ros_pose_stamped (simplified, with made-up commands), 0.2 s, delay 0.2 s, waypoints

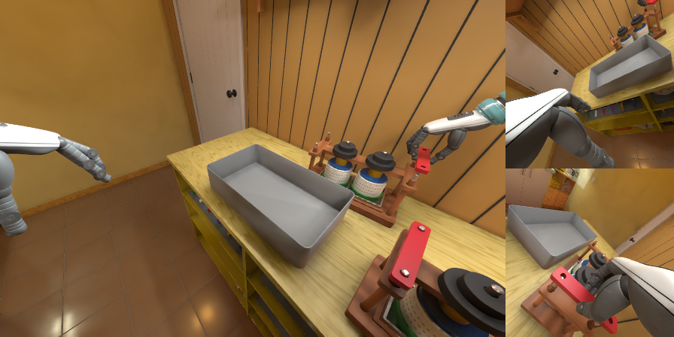R 523 -556 226, -1 1 -100, 73 68 0, 21, tips 15 27 124, 20 64 126, 4 64 125. L 403 240 303, 1 0 -100, -89 45 -1, 94, tips 15 8 124, 21 -101 126, 4 -101 126. Base. Head -8 36. Camera 186 -12 484, 80 -11 -59, -14 -99 0
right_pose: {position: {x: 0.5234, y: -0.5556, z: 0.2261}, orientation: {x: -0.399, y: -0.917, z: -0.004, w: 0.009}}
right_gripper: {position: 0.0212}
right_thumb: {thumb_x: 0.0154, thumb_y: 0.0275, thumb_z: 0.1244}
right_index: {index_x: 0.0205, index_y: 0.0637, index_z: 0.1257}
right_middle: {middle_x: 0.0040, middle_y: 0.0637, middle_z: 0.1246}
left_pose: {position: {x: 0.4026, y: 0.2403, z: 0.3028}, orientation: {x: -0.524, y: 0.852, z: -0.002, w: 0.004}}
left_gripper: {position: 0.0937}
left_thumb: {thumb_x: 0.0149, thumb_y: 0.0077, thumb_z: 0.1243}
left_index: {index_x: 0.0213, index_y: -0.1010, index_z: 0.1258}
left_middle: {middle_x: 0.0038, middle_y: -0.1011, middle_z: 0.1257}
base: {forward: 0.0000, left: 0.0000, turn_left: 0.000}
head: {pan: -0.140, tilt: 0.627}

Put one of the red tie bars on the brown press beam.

right_pose: {position: {x: 0.5232, y: -0.5556, z: 0.2186}, orientation: {x: -0.399, y: -0.917, z: -0.005, w: 0.009}}
right_gripper: {position: 0.0065}
right_thumb: {thumb_x: 0.0184, thumb_y: 0.0575, thumb_z: 0.1128}
right_index: {index_x: 0.0199, index_y: 0.0439, index_z: 0.1186}
right_middle: {middle_x: 0.0045, middle_y: 0.0540, middle_z: 0.1203}
left_pose: {position: {x: 0.4016, y: 0.2408, z: 0.3028}, orientation: {x: -0.524, y: 0.852, z: -0.002, w: 0.004}}
left_gripper: {position: 0.0940}
left_thumb: {thumb_x: 0.0150, thumb_y: 0.0077, thumb_z: 0.1242}
left_index: {index_x: 0.0212, index_y: -0.1008, index_z: 0.1258}
left_middle: {middle_x: 0.0039, middle_y: -0.1013, middle_z: 0.1257}
base: {forward: -0.0002, left: -0.0002, turn_left: 0.000}
